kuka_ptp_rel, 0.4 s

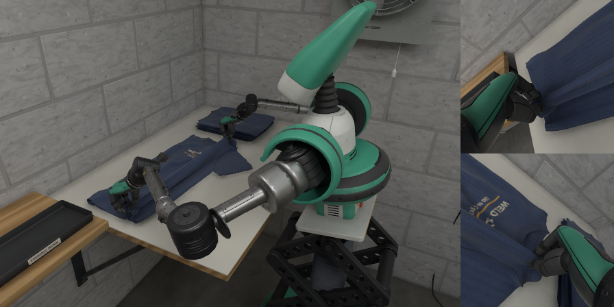R joints 35 64 -28 108 45 -66 39, 555 -342 848, 3 1 -100, 99 -11 3, 0, tips 14 33 126, 20 43 123, 4 44 123, -13 47 121, -27 49 110. L joints 70 61 -67 102 50 -58 46, 595 258 849, 3 -4 -100, -100 1 -3, 0, tips 17 -40 124, 21 -55 126, 5 -53 125, -13 -47 122, -28 -49 109. Torso joints 209. Base. Camera -141 969 1563, 41 -78 -47, -89 -46 1

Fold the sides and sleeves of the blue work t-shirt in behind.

R: PTP_REL {A1 -4.31, A2 2.59, A3 0.59, A4 2.76, A5 -1.48, A6 2.18, A7 3.45}
L: PTP_REL {A1 -1.72, A2 0.82, A3 -0.53, A4 1.63, A5 -1.58, A6 0.48, A7 1.61}
